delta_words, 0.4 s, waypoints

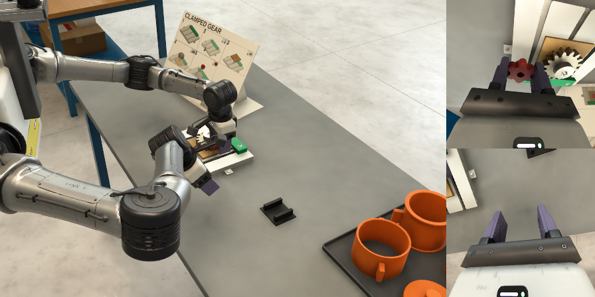R -42 795 903, 48 85 24, 44 0 -90, 58. L -7 841 1119, 0 100 0, -47 0 88, 42. Base. Camera 936, 0 61 79, 100 0 0

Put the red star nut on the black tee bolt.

R right 0 L left 15 up 16 away 44 ccw 42 close 10 B500500500
